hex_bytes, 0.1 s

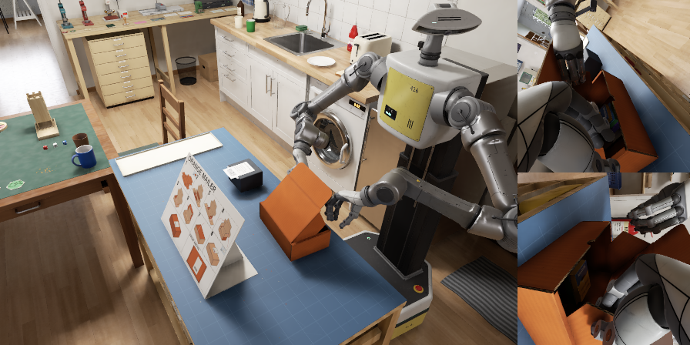R 94 866 1087, -69 63 -35, 46 1 -89, 0, tips 18 43 131, 24 56 134, 7 57 134, -11 65 132. L 259 855 894, -32 94 -14, 54 6 -84, 22, tips 15 -32 134, 25 -69 136, 6 -70 135, -11 -70 131. Base. Camera 992, -1 59 81, 100 1 0

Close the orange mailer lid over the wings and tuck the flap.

800800800800800800FFF8008008008008008008008008008017E27F27A28D27C87AC904703CBC800800800800800800800800800800800800800800800
